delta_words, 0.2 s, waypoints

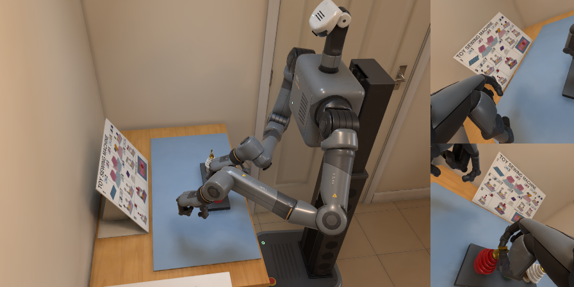R 26 1060 1074, -8 100 2, -98 -8 16, 0, tips 17 36 107, 24 52 110, 6 45 64, -14 43 57. L -65 1031 884, 0 100 0, 93 0 -37, 29, tips 17 -15 108, 27 -77 109, 6 -44 74, -13 -40 67. Base. Camera 1181, 1 63 78, 100 -2 0

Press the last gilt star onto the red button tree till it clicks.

R right 1 down 8 tipaway 0 open 1t504517490i499483486m500500500r500500500 L right 0 open 1t500500500i500501500m500500500r500500499 B500500500
